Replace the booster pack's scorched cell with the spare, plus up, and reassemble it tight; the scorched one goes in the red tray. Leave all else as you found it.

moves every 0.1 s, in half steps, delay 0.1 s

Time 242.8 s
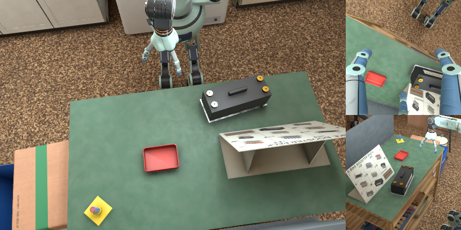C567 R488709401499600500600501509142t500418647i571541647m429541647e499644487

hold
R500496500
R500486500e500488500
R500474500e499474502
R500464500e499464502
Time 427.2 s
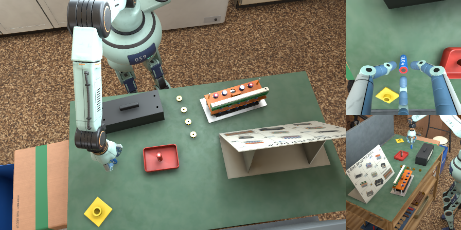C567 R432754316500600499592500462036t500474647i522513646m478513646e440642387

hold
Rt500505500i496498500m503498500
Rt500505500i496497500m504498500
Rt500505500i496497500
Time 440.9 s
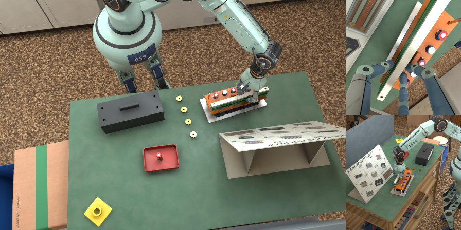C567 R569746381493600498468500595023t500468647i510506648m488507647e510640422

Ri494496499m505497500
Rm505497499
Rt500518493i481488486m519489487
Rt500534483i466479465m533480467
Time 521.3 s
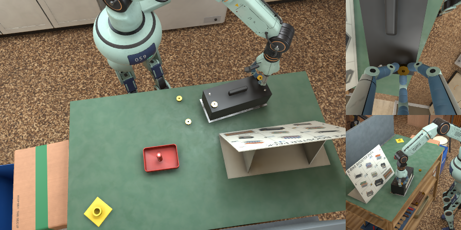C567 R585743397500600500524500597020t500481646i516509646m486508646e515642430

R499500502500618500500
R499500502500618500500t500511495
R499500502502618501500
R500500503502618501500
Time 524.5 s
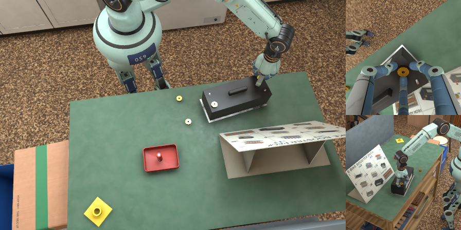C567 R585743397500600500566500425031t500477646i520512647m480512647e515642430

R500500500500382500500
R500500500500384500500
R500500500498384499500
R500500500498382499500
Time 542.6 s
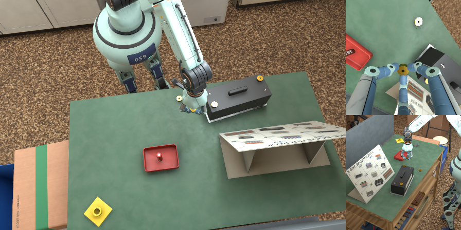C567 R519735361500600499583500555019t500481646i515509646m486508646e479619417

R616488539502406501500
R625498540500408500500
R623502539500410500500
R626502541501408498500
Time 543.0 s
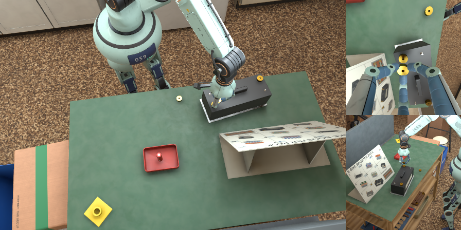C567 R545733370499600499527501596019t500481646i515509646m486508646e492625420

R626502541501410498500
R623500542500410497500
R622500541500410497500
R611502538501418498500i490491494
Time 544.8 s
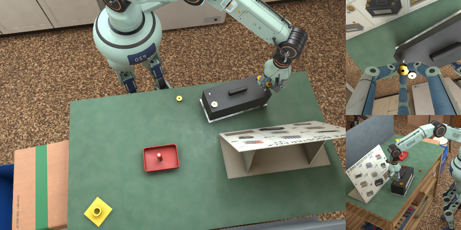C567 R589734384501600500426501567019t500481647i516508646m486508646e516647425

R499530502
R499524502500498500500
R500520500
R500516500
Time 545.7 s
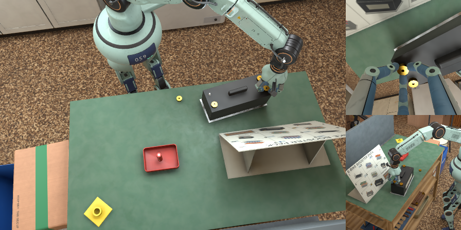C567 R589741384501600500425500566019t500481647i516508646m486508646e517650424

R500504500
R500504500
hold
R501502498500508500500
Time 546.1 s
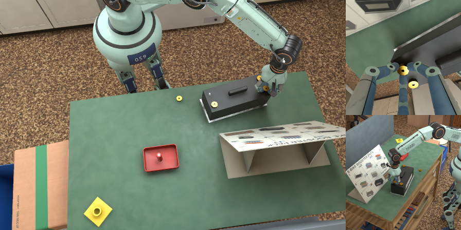C567 R589742384501600500425500566019t500481646i516508646m486508646e517650424

R501504498502550501500t500512494i489492494m510491493
R501502498502594501500
R501502498500616500500
R501502498500620500500
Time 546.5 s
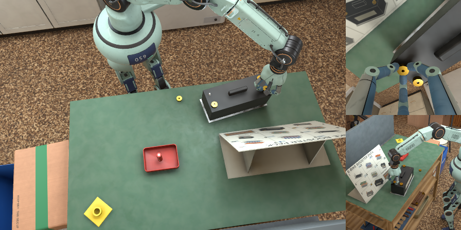C567 R589743384500600500453500588019t500481646i516508646m486508646e518651424

R500502500502618501500
R500502500502618501500
R498502499502616501500
R498502499502616501500
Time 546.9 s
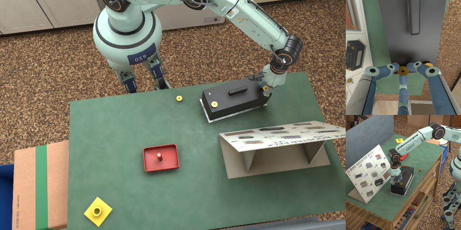C567 R589743384500600500551500586019t500481646i516508646m485508646e518651424

R498502499502618501500
R500502500500618500500
R500502500500618500500
R497500500502616501500
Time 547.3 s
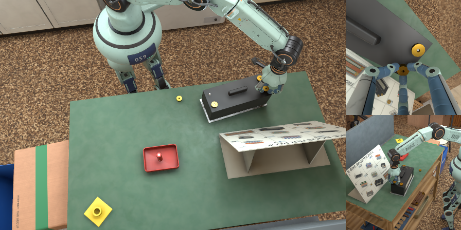C567 R589743383500600500597500525019t500481646i515509646m485508646e518651424

R497500500502616501500
R499502502502618501500
R499500502500618500500
R499500502500620500500
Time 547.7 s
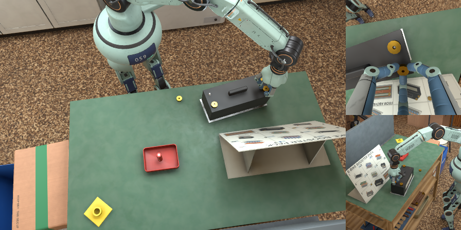C567 R589743383500600500573500432019t500482646i515509646m485508646e518652424

R499500502500618500500
R499500502502616501500
R500500503500618500500
R500500503500618500500
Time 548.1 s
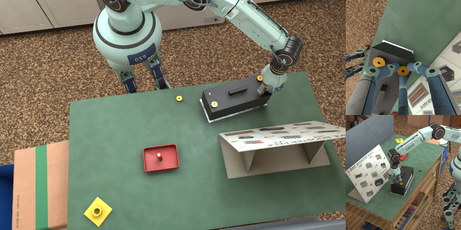C567 R589743383499600500504500400019t500482646i515509646m485508646e518652423

R500500503501618498500
R500500503500618500500
R502500501500618500500
R502500501500618500500t500508497i492493496m508493496
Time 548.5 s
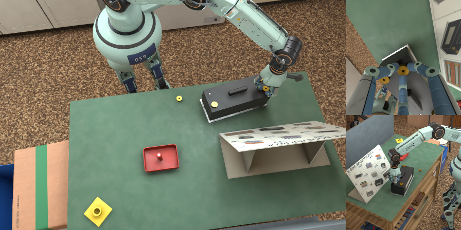C567 R589743384500600500417500444019t500482646i516509646m485508646e518651424

R502500501500618500500t500503499i497498499m503497499
R502500501500600500500t500499500i501501500m499501500
R502502501500516500500t500497500i503502500m497501500
R500502500500430500500t500497500m497501500
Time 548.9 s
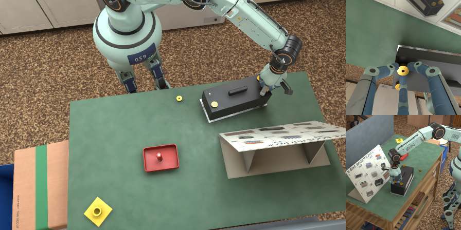C567 R589743384500600500401500515022t500480646i517509646m484509646e518651424

R500500500500390500500
R500500500500384500500
R501500498500382500500i501500500m498502500
R501498498500382500500t500499500i501501500m498502500
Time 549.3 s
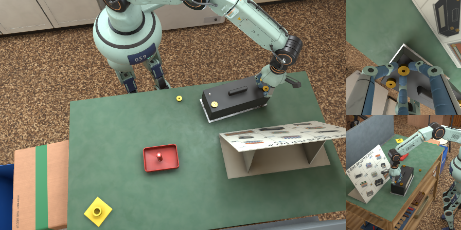C567 R589743384500600500414500448027t500478646i519511646m482510646e518651424

R501498498500382500500i501501500
R500498500501382498500i501501500
R500500500501380498500t500499500m499501500
R500500500498384499500
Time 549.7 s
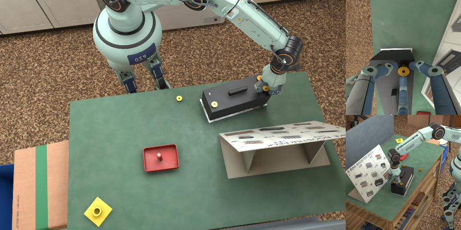C567 R589742384500600500499500400030t500477646i520512646m480511646e518651424

R500500500498384499500
R500500500500382500500
R500500500500382500500
R500500500500382500500
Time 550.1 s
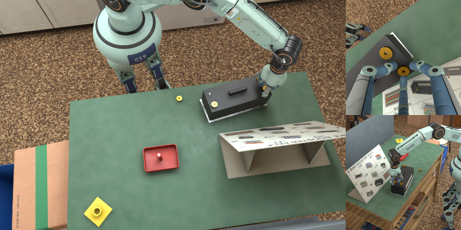C567 R589742384500600500570500428031t500476646i520512646m480512647e518651424

R500500500500382500500
R500502500498384499500
R500500500498384499500
R500498500500384500500
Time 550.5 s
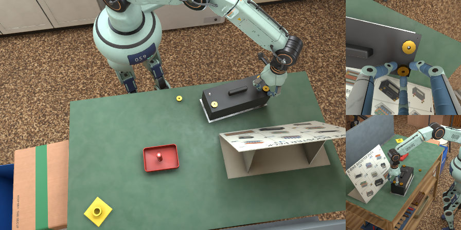C567 R589743384500600500599500510032t500476646i520512646m480512647e518651424

R500500500500382500500
R500502500498382499500
R500500500498382499500
R500500500498382499500
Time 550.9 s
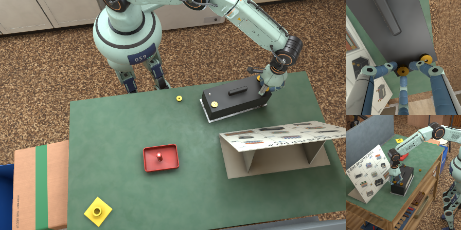C567 R589743384500600500555500584032t500476646i520512646m480512647e518651424

R500500500500384500500
R500500500500384500500t500504500i496498500m504497500
R500500500498382499500
R500500500498390499500t500504500
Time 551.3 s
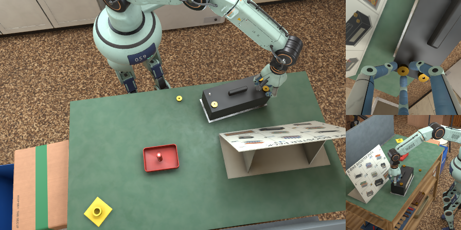C567 R589743384500600500458500591028t500478646i519511646m481511647e518651424

R500500500500434500500t500504500i496498500m504498500
R500500500500476500500t500504500i499499500m504498500
Rt500499500i501500500m505498500
Rt500503499i496497498m504498498
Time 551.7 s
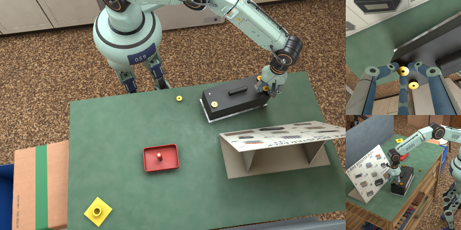C567 R589742384500600500425500566022t500481647i516511647m484509647e518651424

R500500500500508500500t500507497i491494495m508495495
R500500500500550500500t500509496i489493495m509495494
R500500500500594500500
R500500500500614500500m509494495
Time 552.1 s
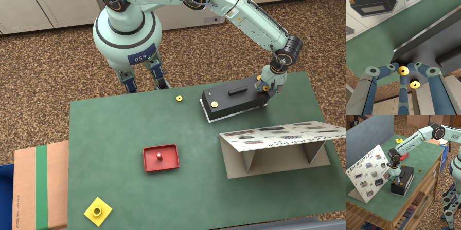C567 R589743384500600500437500578020t500481647i516510646m486509646e518651424

R500500500502618501500t500509496i489493494m510492494
R500500500502616501500t500510496i487493494m511492494
R498500499500616500500t500511495i487493493m511491493
R498500499500616500500
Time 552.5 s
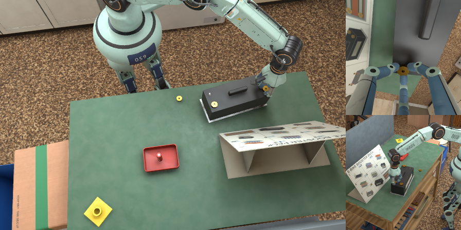C567 R589743384500600500531500595020t500482646i515509646m486509646e518651424

R500500500502616501500
R500500500502616501500
R499500502500618500500
R499500502500616500500
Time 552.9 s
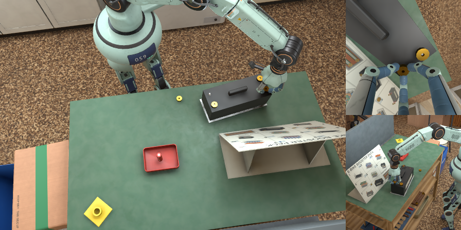C567 R589743384500600500589500546019t500482646i515510646m486509646e518651424

R499500502502618501500
R499500502502618501500
R499500502500618500500
R499500502500616500500
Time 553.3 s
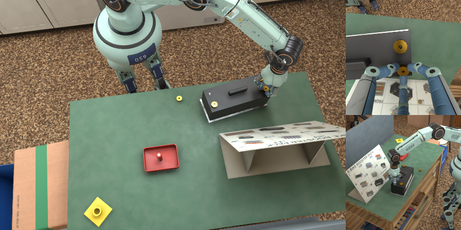C567 R589743383499600500586500449019t500482646i515510646m485509646e518651424

R499500502500616500500t500510496i489491494
R499500502500620500500
R499498502501618498500
R500500503503616500500
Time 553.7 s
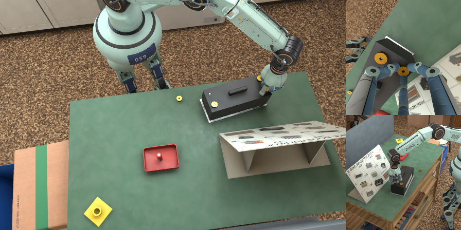C567 R589743383500600500514500401019t500482646i515510646m486509646e518651424

R502500501502618501500
R502500501500620500500
R502500501500616500500
R502500501500616500500t500510495i487492493m511490493
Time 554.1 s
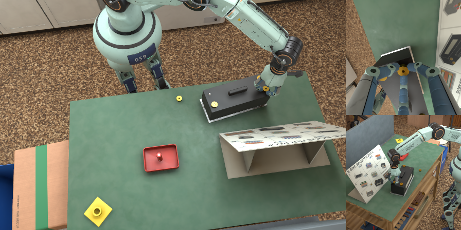C567 R589743384500600500440500420019t500482646i515510646m486509646e518651424

R502500501500616500500t500508496i490494495m508492495
R502500501500616500500t500503499i497498499m503497499
R500500500502600501500t500499500i501500500m499501500
R500500500500518500500t500497500i503501500m497502500
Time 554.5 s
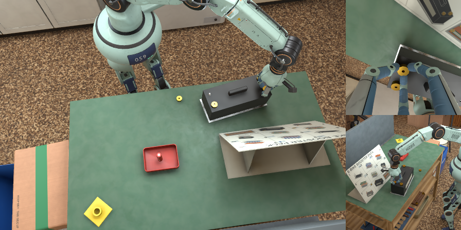C567 R589743384500600500400500497020t500482646i516510646m485509646e518651424

R500500500500430500500t500496500i503502500m496502500
R500500500500390500500
R500500500500382500500i502501500m498501500
R500500500498382499500t500499500m498500500
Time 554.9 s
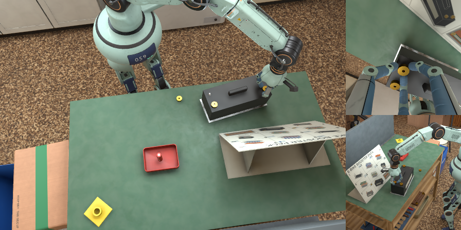C567 R589743384500600500409500458028t500477647i519512646m482512646e518651424

R500500500498382499500t500499500i501500500m498500500
R500500500500382500500i501500500
R500500500500382500500
R500500500500384500500
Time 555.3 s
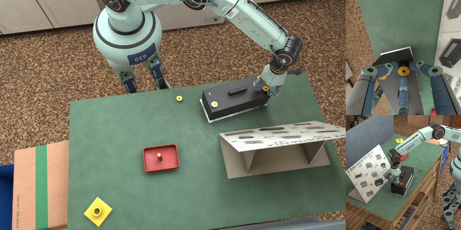C567 R589743384500600500466500406031t500477647i520512646m480512646e518651424

R500500500500382500500
R500500500500382500500
R500500500500382500500
R500500500500384500500
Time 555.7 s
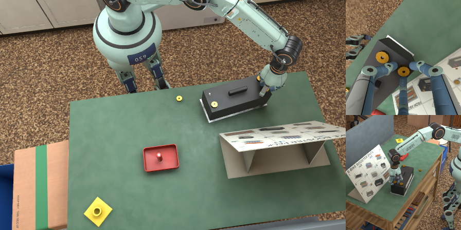C567 R589743384500600500552500415031t500476647i520512647m480512646e518651424

R500500500500384500500
R500500500500382500500
R500500500500384500500
R500500500500382500500
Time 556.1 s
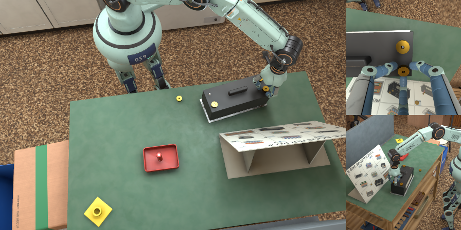C567 R589743384500600500600500499031t500476647i520512647m480512646e518651424

R500500500498384499500
R500500500498382499500
R500500500500384500500
R500500500500382500500
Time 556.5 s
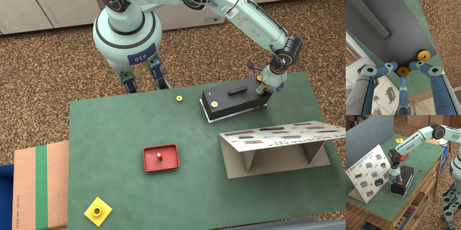C567 R589743384500600500563500577031t500476647i520512647m480512646e518651424

R500500500500384500500
R500500500498382499500
R500500500498382499500t500505500i496498500m504498500
R500500500500384500500
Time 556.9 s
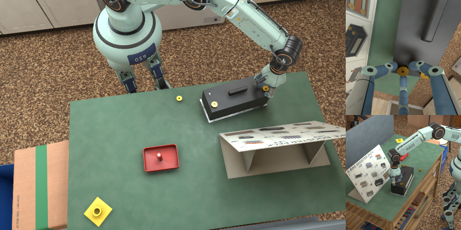C567 R589743384500600500490500600031t500476647i520512647m480512646e518651424

R500500500500392500500t500505500i496497500
R500500500500434500500i496497500m504498500
R500500500500476500500t500500499i496497500m504498500
Rt500501500i499499500m500499500
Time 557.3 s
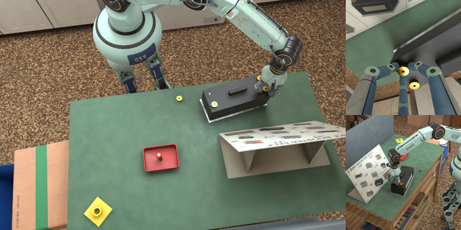C567 R589743384500600500426500568023t500480647i517510647m483510646e518651424

Rt500506498i495497497m505497497
R502500501500508500500t500511496i490494494m510495495
R502500501500550500500t500513494i486492492m513493493
R500500500500594500500
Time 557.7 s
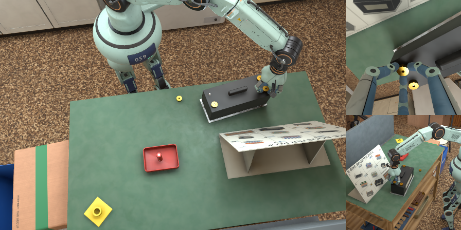C567 R589743384500600500427500568021t500481647i516509647m484509646e518651424

R500500500500614500500t500511495m511491493
R500500500500616500500
R500500500500618500500
R500500500502618501500
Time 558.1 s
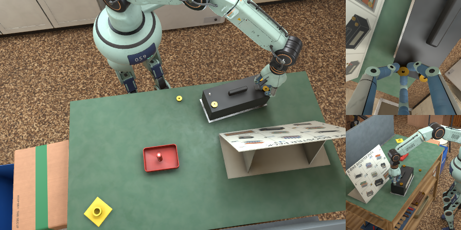C567 R589743384500600500497500600020t500482646i516508646m485509646e518651424

R500500500502618501500
R500500500500618500500
R500500500500618500500
R500500500500618500500
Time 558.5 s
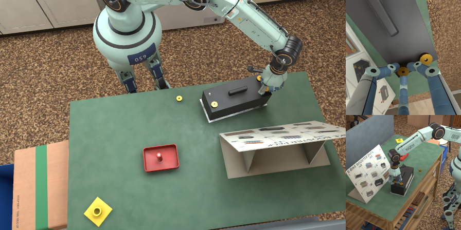C567 R589743384500600499583500556020t500482646i516508646m485509646e518651424

R500500500502618501500i486494493
R500500500502618501500
R500500500500618500500
R500500500500616500500
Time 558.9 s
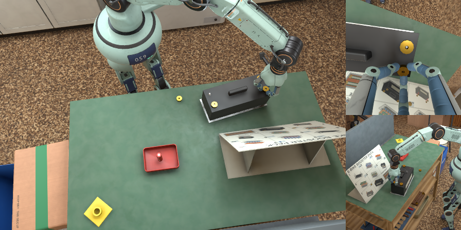C567 R589743384499600500595500469020t500482646i516509646m485509646e518652424

R500500500500616500500
R500500500500618500500
R500500500500616500500
R500500500500618500500
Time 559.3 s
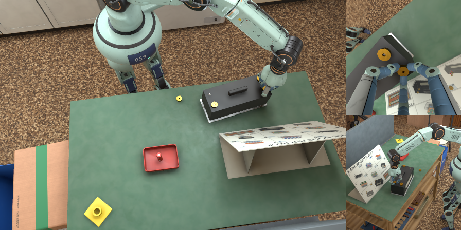C567 R589743384500600500546500411020t500482646i516509646m485509646e518652424

R499500502501618498500
R499500502501618498500
R500500500502616501500
R500500500502618501500
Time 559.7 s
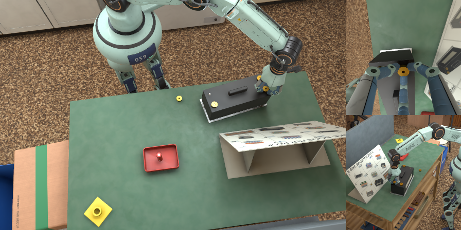C567 R589743384500600500450500414020t500483646i516509646m485509646e518652423

R499500502500618500500
R499500502500616500500t500508497i489495495m509493495
R499500502502618501500t500503499i496499499m503498499
R499500502502602501500t500499500i501501500m499501500
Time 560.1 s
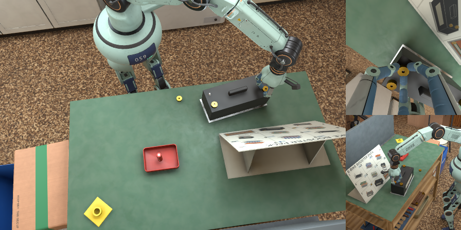C567 R589743383500600500401500486020t500482646i516509646m485509646e518651423

R500500500500518500500t500497500i502502500m497502500
R500500500498428499500t500496500i503502500m496502500
R500500500498390499500
R502500501500384500500t500498499i502501500
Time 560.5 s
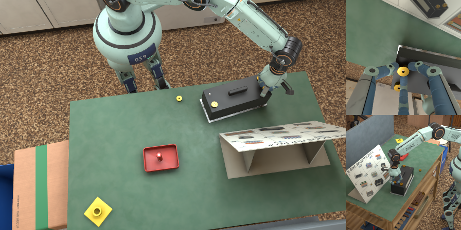C567 R589743384500600500401500490026t500479647i518510647m483511646e518651423

R500500500500382500500t500499500
R500500500498382499500t500499500i501501500m499500501
R500500500498384499500m499500500
R500500500500382500500m499500500
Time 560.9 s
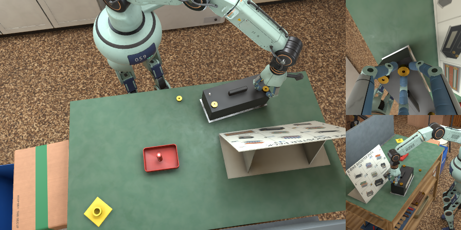C567 R589743384500600500446500416030t500477647i520511647m481512646e518651424

R500500500500380500500m499500500
R500500500500382500500
R500500500500384500500
R500500500500382500500
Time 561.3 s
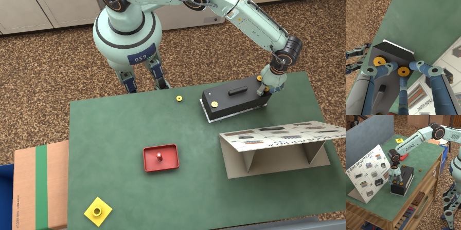C567 R589743384500600500531500405031t500477647i520512647m480512646e518651424

R500500500500384500500
R500500500498384499500
R500500500498382499500
R500500500500380500500
